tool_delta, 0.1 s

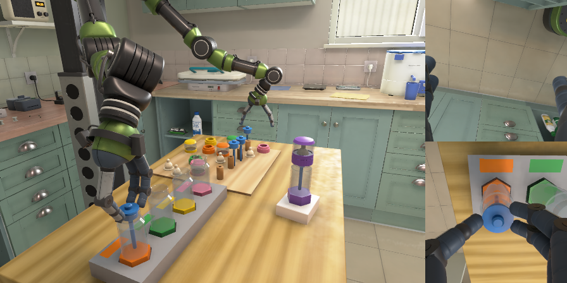R -153 261 418, 0 100 3, 34 -3 94, 29, tips 0 -23 146, 12 23 147, -12 23 146. L 203 367 1299, 0 100 0, -96 0 26, 126, tips 0 75 145, 12 -74 147, -12 -74 147. Base. Camera 1262, -1 33 94, 100 2 0

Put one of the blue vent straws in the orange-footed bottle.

R500500493500500500507t500496500i500504500m500504500 L500500500500500500500 B500500500
